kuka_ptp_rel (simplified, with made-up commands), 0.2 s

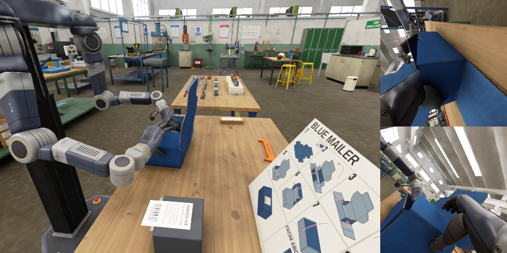R joints 37 22 -32 60 107 -83 -111, 502 -91 915, 33 78 -54, 4 56 83, 86, tips 14 -12 123, 21 87 126, 4 90 126, -13 90 122, -27 91 108. L joints 52 8 -49 84 62 -57 -136, 531 128 839, 80 -8 -60, 10 100 0, 0, tips 11 -41 123, 17 -54 125, 2 -52 126, -13 -53 120, -29 -52 109. Torso joints 639. Base. Camera 681 -726 1262, -10 91 -41, 99 11 0

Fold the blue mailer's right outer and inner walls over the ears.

R: PTP_REL {A1 0.42, A2 -0.10, A3 -0.35, A4 0.96, A5 -1.70, A6 0.41, A7 0.64}
R: GRIP(81.6)
R: SET_thumb({thumb_x -0.4, thumb_y 3.5, thumb_z 1.0})
R: SET_index({index_x 0.0, index_y -1.0, index_z 0.1})
R: SET_middle({middle_x 0.0, middle_y 1.9, middle_z 0.0})
R: SET_ring({ring_x 0.0, ring_y -1.1, ring_z 0.0})
R: SET_little({little_x 0.1, little_y -3.7, little_z 0.7})
